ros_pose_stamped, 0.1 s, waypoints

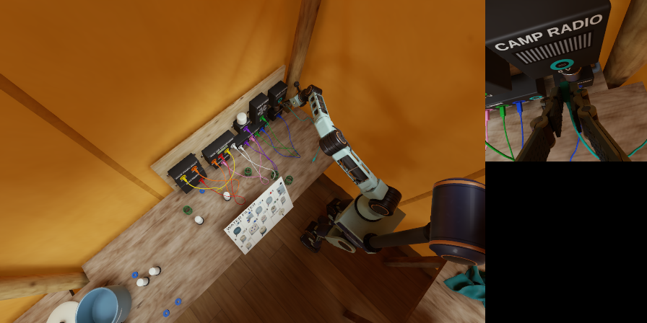R 784 -194 251, 55 -1 -83, -1 -100 1, 12. Base. Camera 264 626 1453, 31 -26 -91, -68 -73 -3
pose: {position: {x: 0.7843, y: -0.1938, z: 0.2514}, orientation: {x: 0.957, y: -0.002, z: 0.289, w: 0.004}}
gripper: {position: 0.0118}
base: {forward: 0.0000, left: 0.0000, turn_left: 0.000}

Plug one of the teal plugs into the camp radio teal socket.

pose: {position: {x: 0.8026, y: -0.1972, z: 0.2524}, orientation: {x: 0.958, y: 0.001, z: 0.287, w: 0.000}}
gripper: {position: 0.0000}
base: {forward: -0.0003, left: 0.0001, turn_left: 0.000}
